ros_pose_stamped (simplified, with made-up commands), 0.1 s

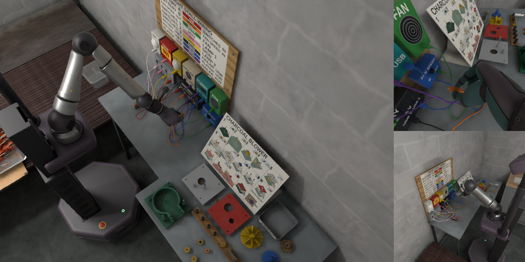R 555 -206 167, 61 16 -78, 4 -98 -17, 1, tips 16 35 124, 17 57 126, 6 45 63, -10 43 56, -22 42 51. Base. Camera 30 -981 1634, 32 39 -87, 79 -62 1
pose: {position: {x: 0.5547, y: -0.2056, z: 0.1667}, orientation: {x: -0.942, y: 0.011, z: -0.323, w: 0.087}}
gripper: {position: 0.0008}
thumb: {thumb_x: 0.0162, thumb_y: 0.0353, thumb_z: 0.1239}
index: {index_x: 0.0165, index_y: 0.0571, index_z: 0.1257}
middle: {middle_x: 0.0065, middle_y: 0.0451, middle_z: 0.0626}
ring: {ring_x: -0.0100, ring_y: 0.0430, ring_z: 0.0559}
little: {little_x: -0.0220, little_y: 0.0420, little_z: 0.0506}
base: {forward: 0.0000, left: 0.0000, turn_left: 0.000}

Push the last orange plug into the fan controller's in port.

pose: {position: {x: 0.5816, y: -0.2041, z: 0.1511}, orientation: {x: -0.943, y: 0.016, z: -0.321, w: 0.089}}
gripper: {position: 0.0000}
thumb: {thumb_x: 0.0177, thumb_y: 0.0469, thumb_z: 0.1201}
index: {index_x: 0.0183, index_y: 0.0446, index_z: 0.1210}
middle: {middle_x: 0.0065, middle_y: 0.0452, middle_z: 0.0625}
ring: {ring_x: -0.0101, ring_y: 0.0424, ring_z: 0.0556}
little: {little_x: -0.0214, little_y: 0.0416, little_z: 0.0510}
